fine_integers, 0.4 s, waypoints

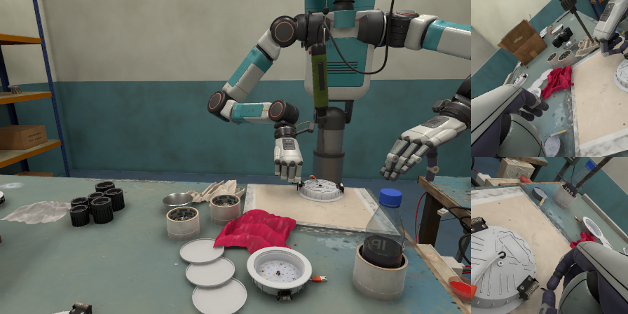R 362 -165 811, 0 0 -100, 99 14 0, 0, tips 18 39 104, 20 53 102, 7 34 82, -8 30 74, -18 31 66. L 534 70 916, 4 -13 -99, -30 94 -14, 93, tips 15 10 122, 21 -103 119, 4 -105 123, -13 -106 119, -28 -102 98. Camera 1183 -224 1148, -95 -12 -30, -13 99 -1
36237,-16469,81118,20561,23724,-68,0,1768,3895,10375,2022,5298,10212,660,3441,8164,-817,2988,7355,-1764,3130,6587,53423,6973,91623,-4750,30737,-2120,9310,1504,969,12203,2122,-10343,11904,399,-10496,12289,-1252,-10559,11938,-2834,-10155,9839

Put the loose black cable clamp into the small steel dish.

38333,-26051,85259,20837,23474,-55,0,1772,4075,10274,2047,5227,10210,659,3473,8235,-838,2976,7299,-1708,3193,6642,53422,6973,91618,-4750,30737,-2118,9310,1504,969,12203,2122,-10343,11904,399,-10496,12289,-1252,-10559,11938,-2834,-10155,9839
